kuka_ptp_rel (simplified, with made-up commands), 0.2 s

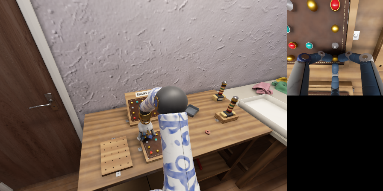R joints 13 36 9 103 -8 42 -59, 521 -54 29, -1 -1 -100, 52 86 -1, 17, tips 0 -16 132, 14 8 132, -14 8 132. Torso joints 537. Base. Camera 24 123 729, 78 -26 -57, -32 -95 0

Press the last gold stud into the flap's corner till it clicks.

PTP_REL {A1 0.09, A2 -0.62, A3 0.12, A4 -0.11, A5 0.13, A6 0.73, A7 -0.10}
GRIP(10.3)
SET_thumb({thumb_x 0.0, thumb_y 1.6, thumb_z -0.1})
SET_index({index_x -1.3, index_y -0.5, index_z 0.0})
SET_middle({middle_x 1.2, middle_y -1.3, middle_z -0.1})
